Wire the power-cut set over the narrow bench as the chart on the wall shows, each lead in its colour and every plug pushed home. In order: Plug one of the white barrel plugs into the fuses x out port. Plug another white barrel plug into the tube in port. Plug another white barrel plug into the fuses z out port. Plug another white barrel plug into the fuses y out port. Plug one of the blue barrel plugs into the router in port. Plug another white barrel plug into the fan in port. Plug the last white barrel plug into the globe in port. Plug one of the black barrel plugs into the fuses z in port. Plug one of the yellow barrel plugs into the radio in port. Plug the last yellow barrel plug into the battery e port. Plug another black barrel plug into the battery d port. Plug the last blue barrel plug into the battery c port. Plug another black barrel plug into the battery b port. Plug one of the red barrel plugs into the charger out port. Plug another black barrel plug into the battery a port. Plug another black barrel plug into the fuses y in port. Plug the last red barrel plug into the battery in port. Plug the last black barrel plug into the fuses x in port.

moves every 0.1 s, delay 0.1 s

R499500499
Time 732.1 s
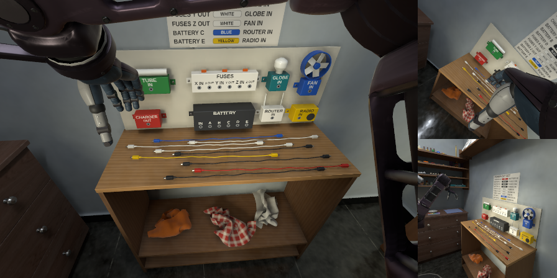C538 R464541312500600500484500599080t513490603i518589604m503590605r489590602l476588586e537496286 E492538

Rm500499500
Ri498500500m500484499r500491501l500498501
Ri496500500m500463488r500464495l502480506
Ri496500500m501453468r502446473l505455497
Ri497500500m502465463r502457456l506449473
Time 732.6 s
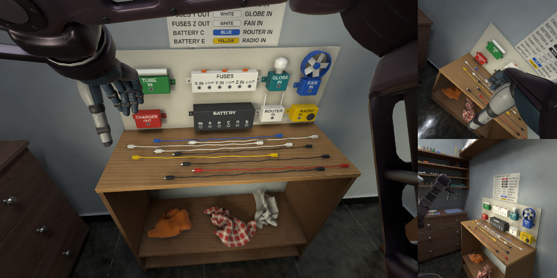C538 R464541312500600500484500599068t513490603i514589604m504552592r490553596l478565591e537496286 E492538

Rl503468461
Rm501496489r501497482l501490471
Rm500499495l500500486
Rt500501500i500499500m500500496r500501496
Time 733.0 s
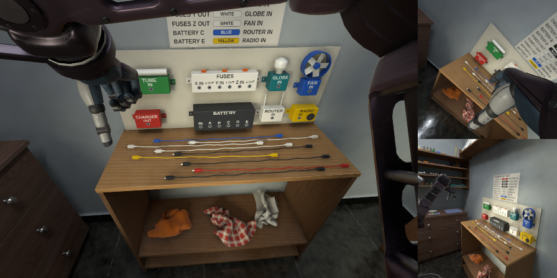C538 R464541312500600500484500599060t513490603i513589604m505536565r492533559l482532552e537496286 E492538

R500500500t500512501i500489501r500501496
R501501501t500514501i500485501e502498497
R502502502t500514501i500485501e502497496
Rt500512500i500487500
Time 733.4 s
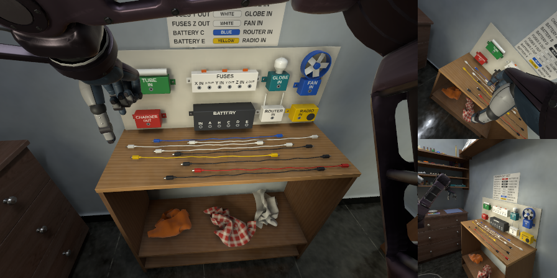C538 R465541312500600500484500599037t513504605i513572605m505536563r492534556l482532551e537495285 E492538

Rt500513500i500488500
Rt500512500i500488500
Rt500510500i500493500
Rt500508500i500495500
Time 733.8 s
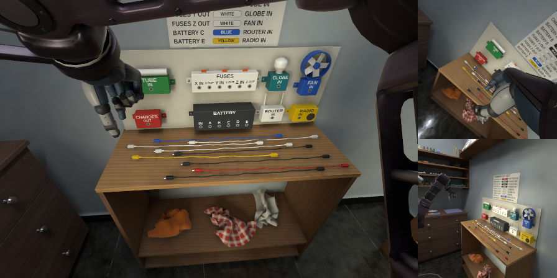C538 R465541312500600500484500599017t513518605i513560605m505536563r492534555l482532551e537495285 E492538

Rt500502499i500495499
R499500499t501513496i502482495m500500498r500500498l501501498
R498500498t500506499i500494499m500500499r500500499l501501499
Rt501516496i502488496m500500498r500500498l500501498
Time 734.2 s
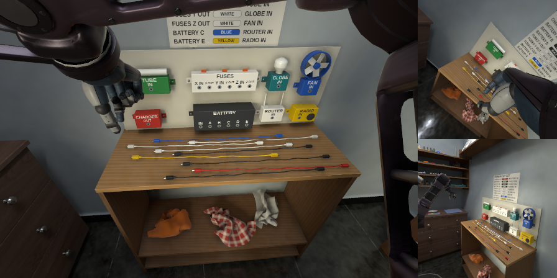C538 R465541312500600500484500599002t513527603i514548603m505536561r492534554l482533549e537495285 E492538

R499499499t499500501i499503502m500500501r500500501l500500501
Rt499493502i498509502
Ri498511503
hold
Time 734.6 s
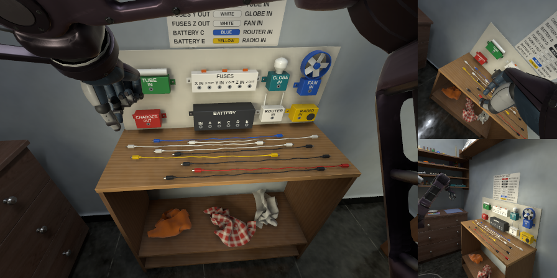C538 R465541312500600500484500599009t512524604i513555605m505536562r492534555l482533550e537495285 E492538

R499497499e500497500
R499491499e500491500
R499485499e500484500
R499479499e500480500
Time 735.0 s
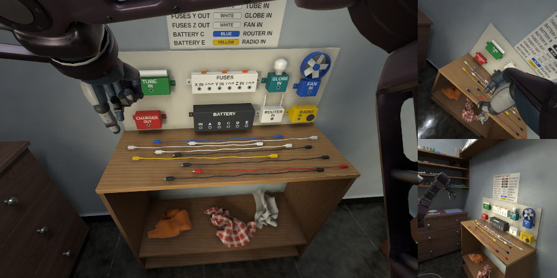C538 R465541312500600500484500599011t512522604i513556605m505536562r492534555l482533550e537496284 E492538

R499474499e500478500
R499473499e500477499
R500475500e500477500
R500476500e500477500
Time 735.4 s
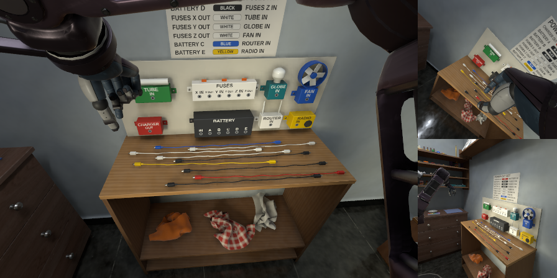C538 R465539312500600500484500599011t512522604i513556605m505536562r492534555l482533550e537496284 E492538

R499477499e500477500
R499477499e500477500
R499479499e500478500
R499478499e500478500
